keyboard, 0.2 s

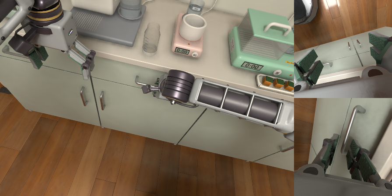R 125 562 413, -3 83 56, 16 -55 82, 31. L -164 368 316, 0 100 0, -98 0 18, 112. Camera 1354, 11 83 54, 99 -13 0

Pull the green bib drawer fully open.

R> a1 f15 w12
